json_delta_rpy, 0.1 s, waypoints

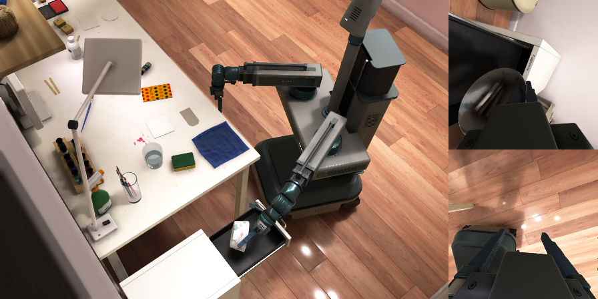R 465 -275 556, 0 0 -100, 0 -100 0, 80. L 552 550 657, 76 30 -58, 32 60 73, 10. Camera 805 1230 2432, -14 -54 -83, -97 22 1

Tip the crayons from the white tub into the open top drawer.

{"right": {"position": {"x": 0.5, "y": 0.0, "z": 0.0}}, "left": {"position": {"x": -7.5, "y": 2.9, "z": 21.5}, "rotation": {"roll": -8.1, "pitch": -9.0, "yaw": 5.4}, "grip": 0.08}}
